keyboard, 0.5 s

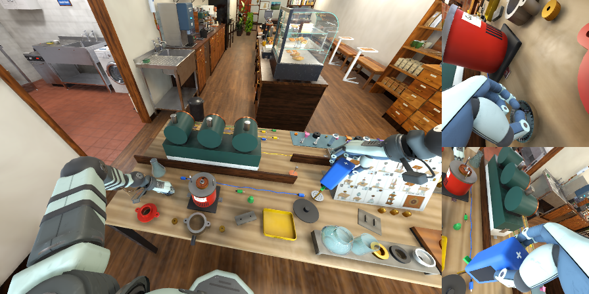R 367 362 275, 1 100 1, -58 0 82, 35, tips 13 15 104, 20 64 105, 6 64 105, -8 32 49. L -285 746 395, 0 97 23, -100 0 0, 0, tips 14 -30 91, 15 -47 91, 5 -37 59, -8 -34 52. Base. Head 10 45. Camera 1564, 0 71 71, 100 0 0

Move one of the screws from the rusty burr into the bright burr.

R> x15 L> f3
